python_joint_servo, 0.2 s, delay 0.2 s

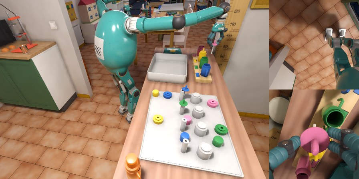R joints 72 87 -48 45 -92 101 -1, 431 -674 1045, 1 0 -100, -92 39 -1, 38, tips 0 -28 145, 12 27 146, -12 27 146. L joints 95 101 -63 125 -65 96 -41, 329 330 1099, 0 -1 -100, 0 -100 1, 126, tips 0 75 145, 12 -74 147, -12 -74 147. Torso joints 475. Base. Camera -667 -1205 1475, 44 66 -61, 81 -59 -6
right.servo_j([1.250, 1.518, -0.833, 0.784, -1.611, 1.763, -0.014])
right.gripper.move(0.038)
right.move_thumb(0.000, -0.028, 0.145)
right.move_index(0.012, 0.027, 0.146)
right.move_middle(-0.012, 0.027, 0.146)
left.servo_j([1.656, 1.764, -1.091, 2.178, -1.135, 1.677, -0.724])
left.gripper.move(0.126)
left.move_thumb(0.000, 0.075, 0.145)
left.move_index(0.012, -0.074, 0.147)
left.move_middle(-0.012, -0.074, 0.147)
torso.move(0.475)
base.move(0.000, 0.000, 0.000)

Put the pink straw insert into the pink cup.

right.servo_j([1.269, 1.509, -0.835, 0.786, -1.620, 1.774, -0.001])
right.gripper.move(0.023)
right.move_thumb(0.000, -0.023, 0.143)
right.move_index(0.012, 0.023, 0.145)
right.move_middle(-0.012, 0.023, 0.146)
left.servo_j([1.655, 1.764, -1.092, 2.177, -1.136, 1.676, -0.726])
